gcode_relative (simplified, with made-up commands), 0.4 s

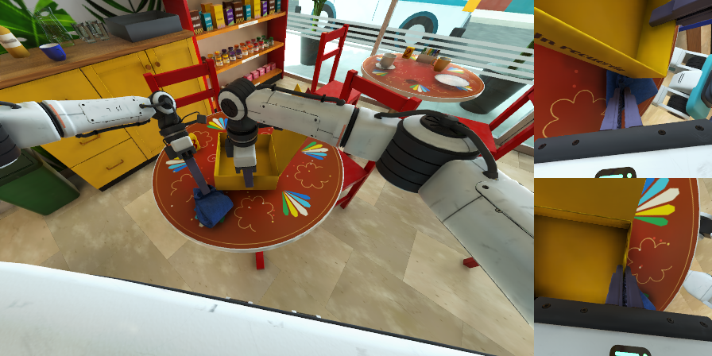R 457 119 822, 0 0 -100, -96 -26 0, 3. L 428 258 792, -41 -40 -82, -58 -58 57, 6. Base. Head 9 52. Camera 145 12 1253, 61 10 -78, 16 -99 0

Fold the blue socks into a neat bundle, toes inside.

T1 G91 G1 X0.3 Y-2.9 Z0.1 A0.0 B-0.2 C0.4 S4.8
T2 G91 G1 X0.0 Y0.0 Z0.0 A0.0 B0.0 C0.0 S6.0
